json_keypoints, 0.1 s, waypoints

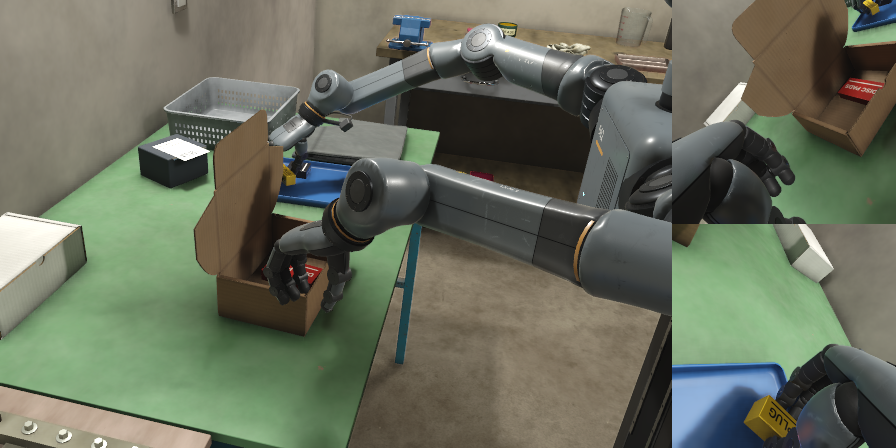R 720 -390 903, 11 -13 -98, 77 64 0, 19, tips 17 27 123, 25 62 124, 6 63 124, -14 63 120. L 517 259 1041, 1 0 -100, -88 47 -1, 31, tips 17 -23 123, 26 -70 124, 6 -70 125, -15 -70 121. Base. Camera 380 963 1548, 14 -86 -49, -98 -18 5
{"right": {"points": [707.0, -374.0, 1021.0, 705.4, -402.6, 902.8, 735.4, -377.4, 902.8], "thumb": [16.7, 27.2, 123.4], "index": [24.9, 62.5, 124.5], "middle": [5.6, 63.2, 123.9], "ring": [-14.0, 62.8, 120.5]}, "left": {"points": [515.8, 258.5, 1161.3, 494.4, 270.8, 1041.2, 539.0, 246.9, 1041.4], "thumb": [17.0, -23.0, 123.3], "index": [25.7, -70.3, 124.2], "middle": [5.6, -69.8, 124.5], "ring": [-14.7, -70.3, 121.3]}, "base": [0.0, 0.0, 0.000]}

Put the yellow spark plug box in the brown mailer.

{"right": {"points": [706.8, -372.6, 1038.6, 710.5, -396.8, 920.4, 729.8, -380.6, 920.4], "thumb": [17.9, 40.2, 119.9], "index": [24.0, 54.7, 122.1], "middle": [5.6, 60.4, 122.8], "ring": [-14.1, 61.8, 120.5]}, "left": {"points": [515.7, 258.4, 1161.3, 494.2, 270.7, 1041.2, 539.0, 246.7, 1041.5], "thumb": [16.2, -22.6, 123.3], "index": [25.2, -70.3, 124.2], "middle": [5.6, -70.6, 123.8], "ring": [-14.9, -70.4, 121.2]}}
